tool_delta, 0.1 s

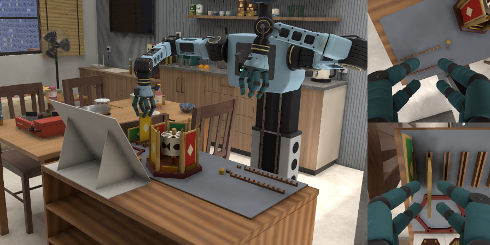R -174 441 1822, -1 100 0, 73 0 -68, 22, tips 18 -19 131, 19 19 131, -19 19 131, -19 -19 131. L 235 257 1387, -16 98 -8, -45 0 89, 24, tips 19 20 131, 19 -20 131, -19 -20 131, -19 20 131. Base. Camera 590, 0 25 97, 100 -2 0

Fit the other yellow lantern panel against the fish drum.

R501500500500500500498t500502500i500497500m500498500r500502500 L500500500500500500499t500499500i500500500r500500500 B500500500
